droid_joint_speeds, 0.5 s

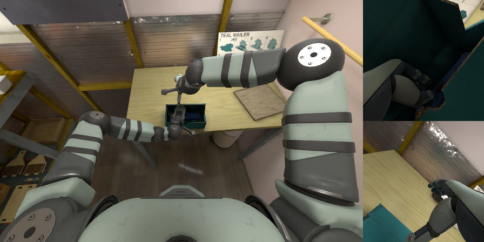R joints 120 8 59 96 47 18 -4, 575 21 1064, 14 17 -98, 99 8 15, 81, tips 11 -31 88, 18 103 95, 3 104 96, -11 104 93. L joints 74 20 61 101 -26 72 -92, 550 -6 918, 52 -7 -85, -84 13 -52, 12, tips 11 -26 104, 18 -50 107, 3 -51 105, -11 -51 102. Torso joints 803. Base. Head 0 58. Camera 125 0 1521, 53 0 -85, 0 -100 0

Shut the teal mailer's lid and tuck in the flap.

[0.00, 0.00, 0.00, 0.00, 0.00, 0.00, 0.00, 0.00, 0.002, -0.002, 0.001, 0.000, 0.000, 0.000, 0.000, 0.000, 0.000, 0.000, 0.000, 0.000, 0.04, 0.02, -0.13, -0.07, -0.06, -0.06, 0.03, 0.83, 0.001, -0.002, 0.001, -0.002, 0.003, -0.002, 0.000, 0.000, 0.000, 0.000, -0.002, 0.000, 0.000, 0.000, 0.000, 0.000, 0.00, 0.00]
